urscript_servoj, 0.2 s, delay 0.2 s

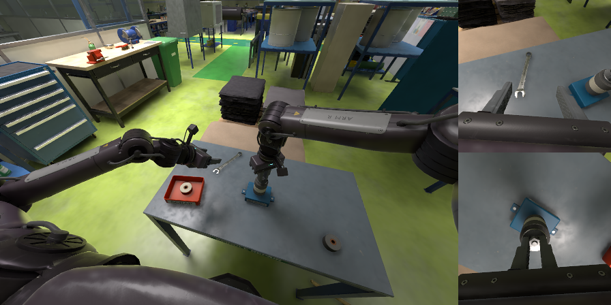R joints 107 7 -114 82 -70 19 -52, 507 -2 147, 0 0 -100, -60 80 0, 15. L joints 23 75 -28 129 -44 -24 -87, 515 214 197, 68 -31 -66, -42 -91 0, 72. Torso joints 754. Base. Camera 134 25 647, 67 20 -72, 29 -96 0
servoj([1.8643, 0.1156, -1.9958, 1.4304, -1.2264, 0.3376, -0.9005]) # right
rq_move(219) # right
servoj([0.3944, 1.3170, -0.4865, 2.2481, -0.7726, -0.4272, -1.5103]) # left
rq_move(89) # left
set_torso([0.754])
set_base([0.000, 0.000, 0.0000])

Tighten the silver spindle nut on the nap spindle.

servoj([1.8485, 0.1223, -1.9699, 1.4266, -1.2484, 0.3155, -0.0454]) # right
rq_move(233) # right
servoj([0.3957, 1.3177, -0.4854, 2.2480, -0.7747, -0.4257, -1.5086]) # left
set_base([0.000, 0.000, -0.0003])
